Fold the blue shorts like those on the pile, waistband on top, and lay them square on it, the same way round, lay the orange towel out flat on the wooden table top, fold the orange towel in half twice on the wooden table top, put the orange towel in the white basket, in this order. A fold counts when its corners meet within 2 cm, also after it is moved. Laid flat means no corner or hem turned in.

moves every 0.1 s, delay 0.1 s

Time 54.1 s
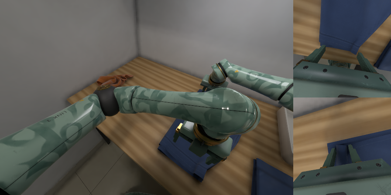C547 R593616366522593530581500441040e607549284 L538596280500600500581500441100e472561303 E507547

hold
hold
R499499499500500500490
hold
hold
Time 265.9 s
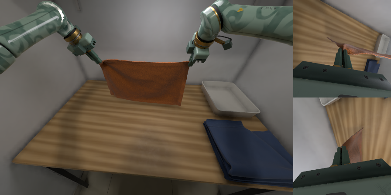C541 R553558377503588548493548413003e592512290 L437558384538588530592462493004e405527299 E505541

R499510488 L499509488499501500500e487504493
R499510487499500500500 L498510487e486507493
R500510487 L499510487499500500500
R499510487499500500500 L499510486499500500500
R499510486499500500500 L498510485499501500500
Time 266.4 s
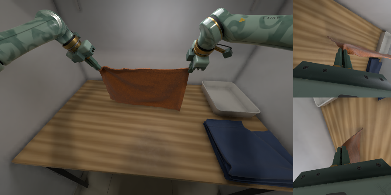C541 R553564370503588547494547412003e596513288 L437564378538588528592462493004e397529295 E505541

R499510485 L498511485499501500500
R499511486498500500500 L499511486
R499512486 L499512486499500500500
R499513485 L498512486498501500500
R499512485499500500500 L498512485
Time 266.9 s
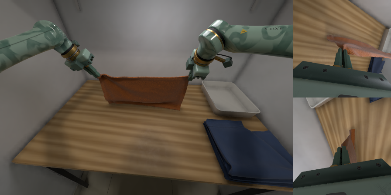C541 R552570363503589545494545411003e600514286 L436571371538589526592463493004e390533290 E505541

R499512486498500501500 L499512485
R499513486 L498513485499500500500
R499514485499500500500 L498513485499501500500
R499514484498500500500 L499513484499501500500
R499513485498500500500 L499513484
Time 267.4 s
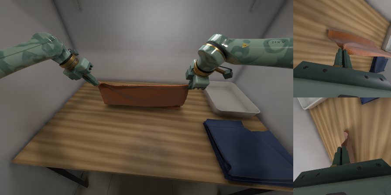C541 R552577356503590543494543410003e604516285 L435577364538589525592462493004e384536285 E505541

R499514485 L498514485499500500500
R499514485498501500500 L498514485498501500500
R499514485 L498514484
R499514485498500500500 L499514485
R499514484 L499514484499500500500
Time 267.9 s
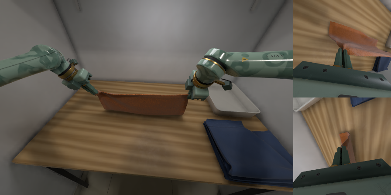C541 R551586347503592540493540409003e607519284 L435586355538590523592462493004e380539279 E505541

R499514484498500501500 L498514484498501500500
R499515485 L499514485
R499515485499500500500 L498514485
R499515485498500500500 L498514485499500500500
R499514485 L498514485498501500500
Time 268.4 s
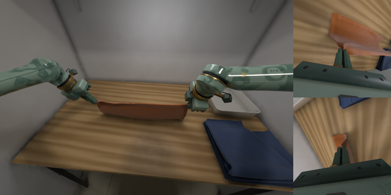C541 R551593340503592538493538408003e610522283 L434593347538590521592462493004e376542274 E505541

R499514486498500500500e501503500 L499514485498501500500
R499515486e501502500 L499514485
R498515485498500500500 L499514485499501500500
R499514485 L498514486498501500500
R499514486 L499514486
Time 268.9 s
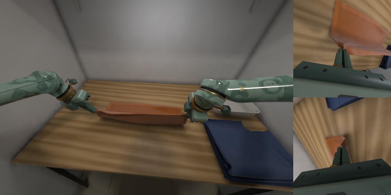C541 R550602331503594535493535407003e610525283 L433602339539591517592462493004e373544270 E505541

R499514486498500500500 L499514486499500500500
R499514486 L498513486499500500500
R499513487 L499513487499501500500
R499513487499500501500 L499513487499501500500
R499513487498500501500 L499513487
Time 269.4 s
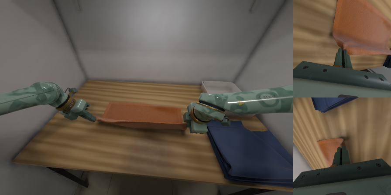C541 R550610324503594533493533406003e611529284 L433610332539591515592462493004e371546265 E505541

R499513488 L499513488499500500500
R499513488499500500500 L499513488
R499512488499500500500 L498512488499501501500
R500512489 L498511489
R500512489499500500500 L499511489499500500500
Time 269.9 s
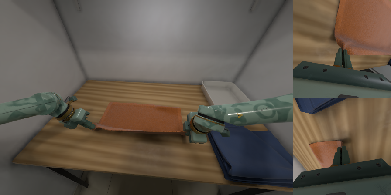C541 R549617317502595531493531405003e612533284 L432617325538592513592463493004e370548262 E505541

R499511489 L500511489
R499511490499500500500 L499511490499501500500
R500510491 L499510491
R500510491498500500500 L499510491499500500500
R499510491 L499509491e499498498
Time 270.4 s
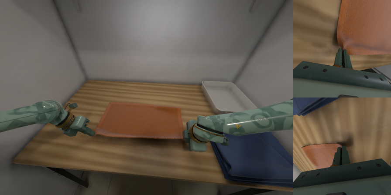C541 R549623312502595530493530405003e612537284 L432624320538592511592462493004e369549260 E505541

R499509491 L499508491
R499508492499500500500 L499508492499501500500
R499508493 L500508493
R500508493499500500500 L500508494
R500507494 L500507494
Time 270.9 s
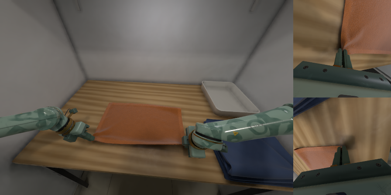C541 R549629308502596528493528404003e611540285 L432629316538592510592462493004e369549259 E505541

R500503496 L499503496
hold
hold
R500500500 L500500499499500500500
hold
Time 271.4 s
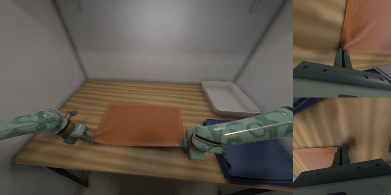C541 R549630307502596528493528404003e611542285 L431630315538592510592462493004e368549258 E505541

L500499500500500500500
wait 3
R500500500
hold
hold
R501502499 L499502499
R502504498499500500510 L498503498500500501506
R501504497497500500507 L497503499500500505500
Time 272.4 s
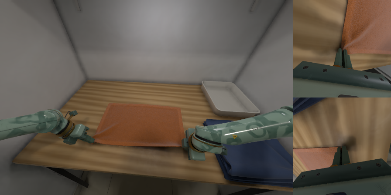C541 R549630307502596528493528404003e611542285 L431630315538592509592462493004e368549259 E505541

R500502496495500501506 L497501499501500509514
R499500494493500501500 L496501500501500511500
R499500493493500501508 L494502500501500511508
R498500493493500501500 L492501500501500510500
R498500491493500501505 L491502500501500510503
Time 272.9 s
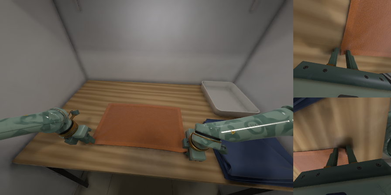C541 R549632304501598517493517402027e611542285 L429631314522597511597479493025e369550261 E505541

R498500488494500500500 L491501501501500508500
R499500486495500500500 L489500501501500505503
R499499485 L488499501501500504500
R499498485499500500504 L489498501
R499495487 L491495501500500501500
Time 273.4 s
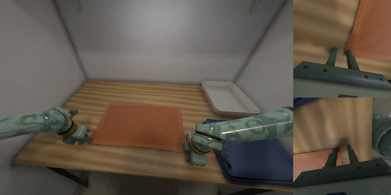C541 R548632297501600509493509401036e612543285 L423631315510599512599490493030e370549262 E505541

R499492490 L492491500500501501503
R500493494e500493500 L494488499500505501500
R501495498 L497487498500508501500
R501495500 L499485497500511501500
R501495501 L499484497501512501504
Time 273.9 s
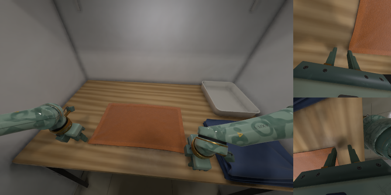C541 R548628294501600509493509401036e612540284 L420626315510599511598492484033e368548259 E505541

R501494500501500500500 L498485497501513501500
R501494500501500500503 L499486497500513502500
R502494501 L499488497500514502500
R502494501 L499492498501515502500
R501494500 L499494498501516502500
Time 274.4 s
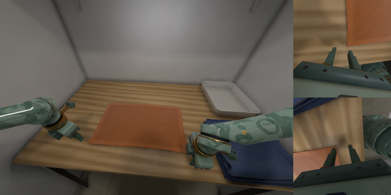C541 R549625294501600509493509401039e613538283 L419618313510599509591495459037e367546256 E505541

R501493500 L500495498501516503503
R502493501 L501496498501516503500
R503494501 L501496498502517503500
R503494501501500500500 L501496498502517503500
R502493501 L501496498501517503500
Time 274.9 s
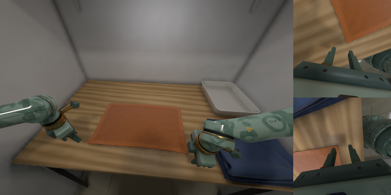C541 R550622295500600510493510401039e615536282 L419616312507599509574500433040e367545256 E505541

R502493501 L502496499501517503500
R503494501500500500503 L502496499502518503500
R503494501 L503497498502517503500
R503493501 L503498497502517503503
R503494501501500500500 L503498498501517503500e501496504
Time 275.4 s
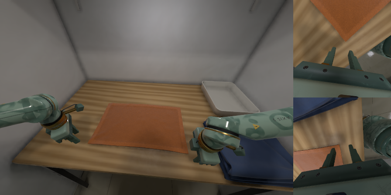C541 R551619296500599510493510401042e616534280 L421614311505599509548506412041e367545257 E505541

R503494501 L504498498501516503500
R504494501 L504498498501515502500
R503494502 L504498498501515502500
R503495502 L504498498502514502500
R503496502501500499500 L504499498502514502500
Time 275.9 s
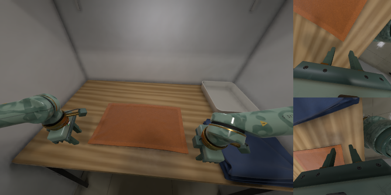C541 R553615297500599511493511401042e618532278 L423613311503599510519509402043e368544258 E505541

R503496501 L504499498501513503500
R503496501500500500503 L504499499501512502500
R503496501 L504500499501511502500
R503496501 L504500498501509502500
R501498500501500500500 L502499499500505501500
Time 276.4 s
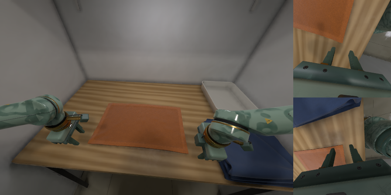C541 R555613297501599512493512401045e619531276 L425613310501599512496512401043e368544260 E505541

L501499500500502500500
hold
L500500499
L500500499
R499501501 L501502500
R497503502 L502504501
R495505503 L502505502
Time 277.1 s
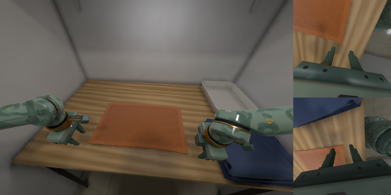C541 R555613298501599512493513401045e620530276 L426613310501599512492512401043e369545260 E505541

R494506504499500500497 L502506503
R493507504 L503507503
R493508505 L504508502500500500497
R494509505 L504509502
R494509504 L503510502499500500500
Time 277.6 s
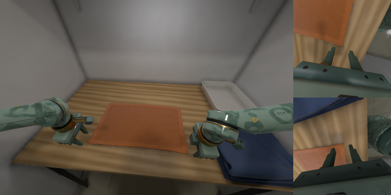C541 R551617300501599511493511401042e616533280 L427617311501599512492512401040e370546263 E505541

R494510503 L503510502
R494511504500500500497 L503511502
R495511503 L503511502
R496511502 L502511502500500500497
R497511502 L502510501
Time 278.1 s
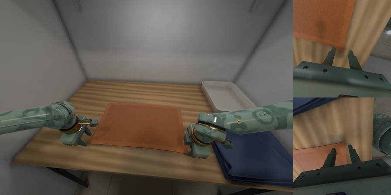C541 R548623302501599511493511401039e612537284 L429623313501599511492511401040e372548267 E505541

R497511502499500500500 L501510500
R498510501 L501510500
R499510500 L501509500
R499509500 L501508500
R499509500 L500507500
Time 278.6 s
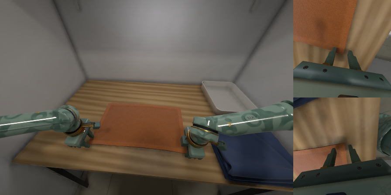C541 R547629303501599510493510401039e610541286 L429629313501599510492510401037e373551268 E505541

R499507500 L500506500
R500506500 L500505500
hold
hold
R501503501500500500496 L500503501500500500497
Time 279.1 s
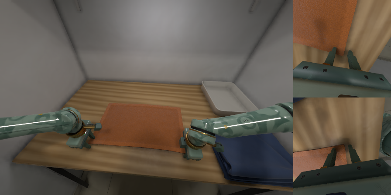C541 R546632303501599510493510401038e609543287 L429632314501599510492511401037e374552270 E505541

R501503502501500500492 L500503501500500500493
R501502504 L500503503
R501502504500500500493 L501503504500500499496
R501502505 L501503505
R500502504501500500497 L501502504501500500494
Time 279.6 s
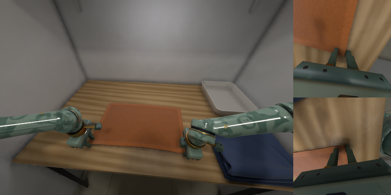C541 R547633304501600510493510401025e609543287 L429632314501600509492509401027e374552270 E505541

R500501504 L501502505
R500501504500500500496 L501502503501500500496
L500502503
R500501502500500500496 L500502503500500499494
R500501503 L500502503
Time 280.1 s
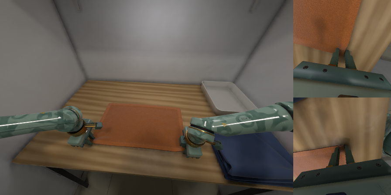C541 R547632305501599510493510401018e609543287 L430632315500599510492510401019e374552271 E505541

R500501503500500500496 L500502502500500500496
R501501503 L500502502
R501501502500500500497 L499502502500500500497
R500501502 L499502503
R500501502500500500497 L499502502500500500497
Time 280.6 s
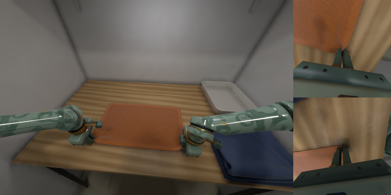C541 R547632307501599511493511401006e608543287 L430632317501599511492511401007e374552271 E505541

Re498498501 L500502502
R501501502 L500501502
hold
R501500501 L499501501
L499500500
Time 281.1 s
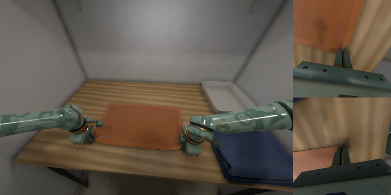C541 R547633307501599511493511401004e608542288 L430632318502599511492511401004e375552271 E505541

R500499500
L499500500
hold
L500500500
hold
hold
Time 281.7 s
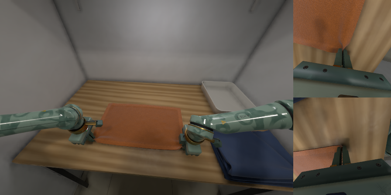C541 R547632307501599511493511401004e608542287 L430632318501599511492511401004e375552271 E505541

R501497500 L500497500
R501493500 L500493500
R501489501 L499489500
R501487501 L499488501
R500487501 L500487502
R501486503 L500485503499500501500
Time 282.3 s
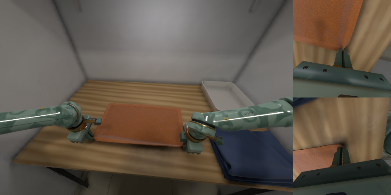C541 R547628308501599511493511401004e609539287 L430628318502599511492511401004e374551271 E505541

R501484504 L500484504
R501483505499500500500 L500484505
R501483506 L500483507
R501483508 L501483508499500500500
R502483510499500500500 L501483509
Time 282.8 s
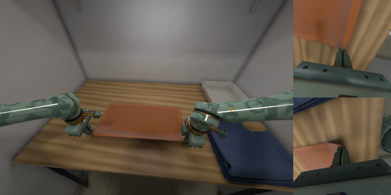C541 R547620310501600510493510401004e610534286 L430619321501600510492510401004e374548271 E505541

R502484511 L501484511
R501486511499500500500 L501486511499500500500
R501487512499500500500 L501488512498500501500
R502489512498500500500 L501489513
R502490512 L501490513499500500500e507493510
